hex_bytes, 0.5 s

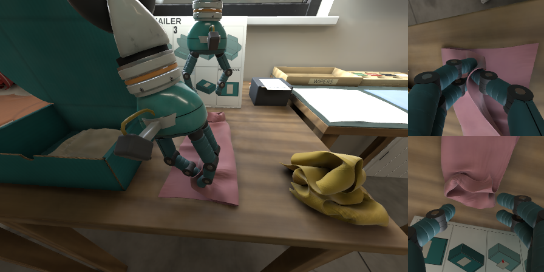R 7 139 384, 0 100 0, -98 0 -19, 50, tips 0 -34 145, 12 33 147, -12 33 147. L -9 195 148, 29 95 -8, -92 30 27, 0, tips 0 1 145, 12 -7 147, -12 -3 147. Base. Head -12 38. Camera 240, 0 61 79, 100 0 0

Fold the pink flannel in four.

8228128577FE7FAC579B4800800800800800800800800800800800800800800800FFE800800800800800800800800800800800800800800
